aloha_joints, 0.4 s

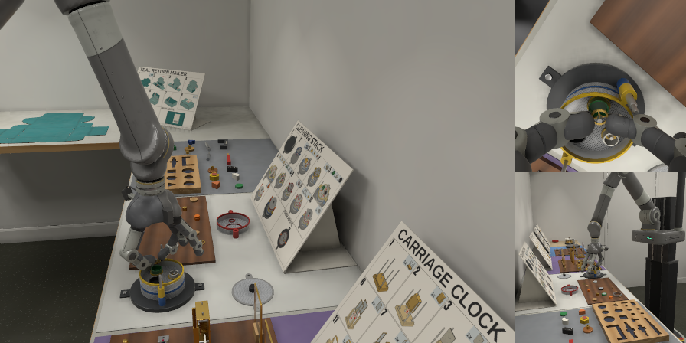R joints 0 36 -19 128 27 24 -67, 450 -126 66, 0 0 -100, 97 23 0, 10, tips 0 -18 158, 30 98 175, 0 15 160, -30 97 176. Torso joints 874. Base. Camera 188 -901 613, 52 76 -38, 83 -56 2
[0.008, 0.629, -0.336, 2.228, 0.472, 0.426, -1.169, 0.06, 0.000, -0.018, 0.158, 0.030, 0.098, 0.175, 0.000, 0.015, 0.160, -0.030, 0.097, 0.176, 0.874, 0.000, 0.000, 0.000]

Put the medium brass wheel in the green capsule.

[0.030, 0.650, -0.312, 2.226, 0.492, 0.399, -1.177, 0.00, 0.000, -0.014, 0.156, 0.030, 0.098, 0.175, 0.000, 0.010, 0.157, -0.030, 0.098, 0.175, 0.874, 0.000, 0.000, 0.000]
